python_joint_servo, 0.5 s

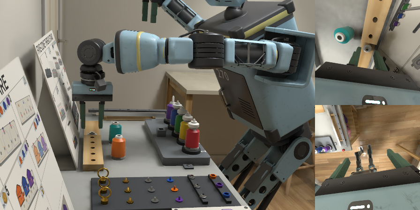R joints 160 35 -90 100 -52 105 -109, 406 -148 336, 0 0 -100, 0 -100 0, 110. L joints 124 23 -103 50 -79 85 -71, 672 246 44, -1 0 -100, 99 -12 -1, 38. Torso joints 383. Base. Camera 821 1285 383, -30 -92 -25, -95 30 7
right.servo_j([2.788, 0.602, -1.577, 1.748, -0.903, 1.839, -1.903])
right.gripper.move(0.110)
left.servo_j([2.162, 0.397, -1.797, 0.869, -1.379, 1.489, -1.232])
left.gripper.move(0.038)
torso.move(0.383)
base.move(0.000, 0.000, 0.000)

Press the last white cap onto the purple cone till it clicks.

left.servo_j([2.120, 0.396, -1.803, 0.868, -1.394, 1.446, -1.232])
